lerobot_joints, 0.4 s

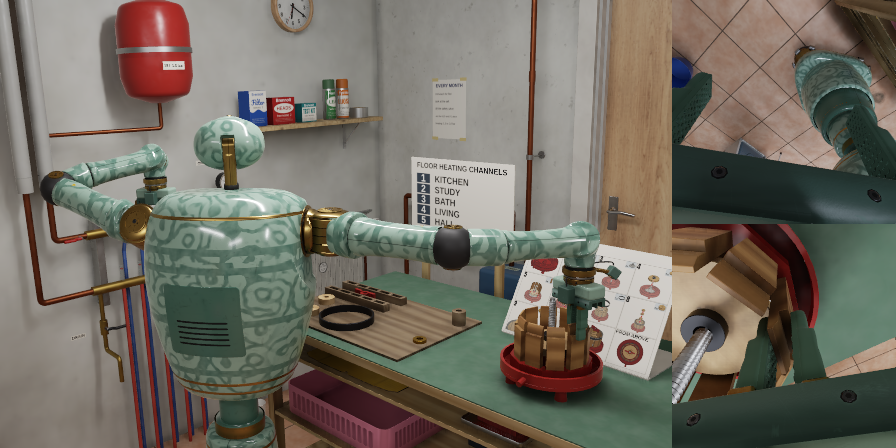R joints 94 117 -92 58 -122 106 -41, 48 -797 148, -1 -1 -100, -79 -61 2, 13. L joints 155 73 -132 117 152 -121 81, 361 376 295, 0 0 -100, 0 -100 0, 110. Torso joints 387. Base. Camera -1399 -614 714, 95 23 -21, 23 -97 -3
{"right_j1.pos": 94.0, "right_j2.pos": 117.5, "right_j3.pos": -92.5, "right_j4.pos": 57.6, "right_j5.pos": -122.5, "right_j6.pos": 106.0, "right_j7.pos": -41.1, "right_grip.pos": 12, "left_j1.pos": 154.6, "left_j2.pos": 73.1, "left_j3.pos": -131.8, "left_j4.pos": 116.8, "left_j5.pos": 152.4, "left_j6.pos": -121.2, "left_j7.pos": 80.8, "left_grip.pos": 100, "t1.pos": 387.1, "forward.pos": 0.0, "left.pos": 0.0, "turn_left.pos": 0.0}

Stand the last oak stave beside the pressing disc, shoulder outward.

{"right_j1.pos": 95.5, "right_j2.pos": 117.4, "right_j3.pos": -94.7, "right_j4.pos": 57.8, "right_j5.pos": -122.0, "right_j6.pos": 104.2, "right_j7.pos": -39.9, "right_grip.pos": 0, "left_j1.pos": 154.5, "left_j2.pos": 72.9, "left_j3.pos": -131.7, "left_j4.pos": 116.8, "left_j5.pos": 152.4, "left_j6.pos": -121.1, "left_j7.pos": 80.8, "left_grip.pos": 100, "t1.pos": 387.0, "forward.pos": -0.1, "left.pos": 0.1, "turn_left.pos": 0.0}
